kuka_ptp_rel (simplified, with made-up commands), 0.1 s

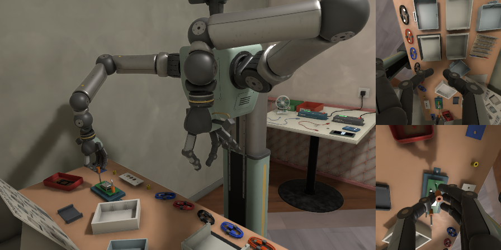R joints 98 50 -121 98 -71 5 -66, 483 -339 113, -12 -4 -99, -91 -39 13, 10, tips 0 -14 144, 23 8 145, 0 14 147, -23 10 145. L joints 144 60 -130 127 -82 24 -30, 415 323 345, 1 1 -100, 100 0 1, 18, tips 0 18 145, 23 -103 129, 0 -17 147, -23 -103 129. Torso joints 811. Base. Camera 814 805 645, -57 -76 -30, -79 61 -5

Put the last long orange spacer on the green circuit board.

R: PTP_REL {A1 -0.96, A2 -0.29, A3 -0.14, A4 -0.73, A5 0.79, A6 -0.41, A7 -0.32}
R: GRIP(0.0)
L: GRIP(18.3)
